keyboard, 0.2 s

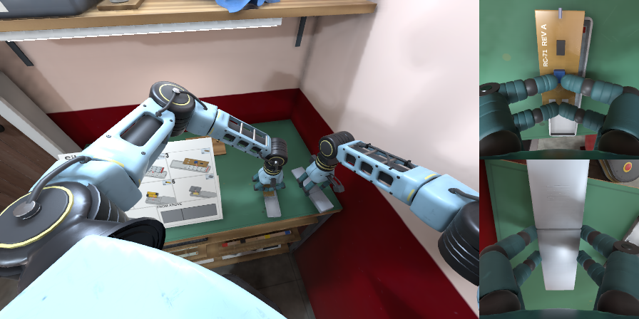R 265 568 336, 0 100 0, -93 0 -36, 42, tips 18 -29 131, 19 29 131, -19 29 131, -19 -29 131. L 110 609 357, 1 100 5, 100 -2 7, 2, tips 19 9 109, 19 -9 108, -19 -6 108, -19 6 108. Base. Head 31 50. Camera 630, 0 77 63, 100 0 0

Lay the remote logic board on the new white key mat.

R> x15 L> d3 f7 s2 x2
